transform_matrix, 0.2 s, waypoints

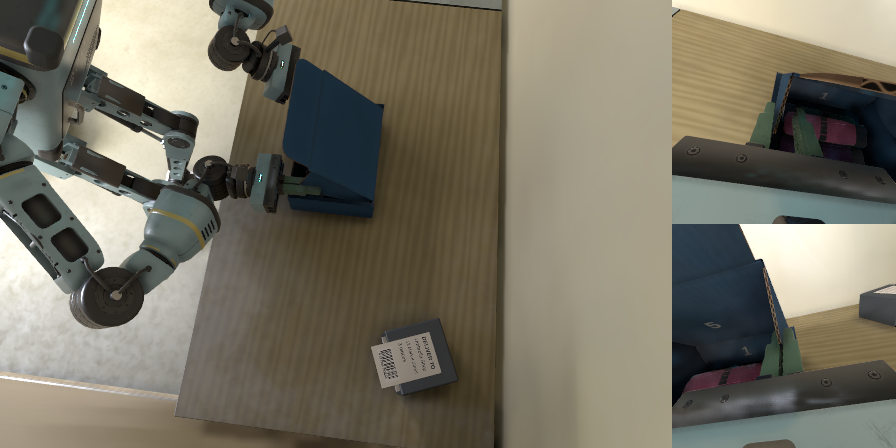R 577 -191 113, 100 1 3, 1 -100 1, 2. L 566 22 132, 86 0 -50, 0 -100 0, 24. Base. Camera 667 -548 986, -4 31 -95, 99 13 0
right matrix: -0.034 0.014 0.999 0.577 0.006 -1.000 0.014 -0.191 0.999 0.007 0.034 0.113; gripper: 0.002
left matrix: 0.502 0.003 0.865 0.566 0.000 -1.000 0.004 0.022 0.865 -0.002 -0.502 0.132; gripper: 0.024
base: 0.000 0.000 0.000

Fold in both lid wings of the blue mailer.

right matrix: -0.044 0.008 0.999 0.578 0.008 -1.000 0.008 -0.192 0.999 0.009 0.044 0.114; gripper: 0.000
left matrix: 0.502 0.003 0.865 0.567 -0.001 -1.000 0.005 0.023 0.865 -0.003 -0.502 0.133
